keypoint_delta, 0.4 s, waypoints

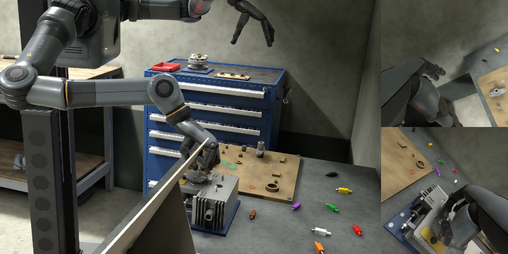R 40 427 933, -6 99 -10, 98 4 -18, 0, tips 17 36 108, 25 56 109, 6 45 63, -14 43 56. L 210 159 1393, 0 100 0, -100 0 9, 96, tips 17 13 122, 29 -106 123, 6 -107 125, -18 -107 121. Base. Camera 522, 1 32 95, 100 -4 0

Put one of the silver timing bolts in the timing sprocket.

R502501488499501535478500506t501507497i499493496m500500500r500500500 L501500499
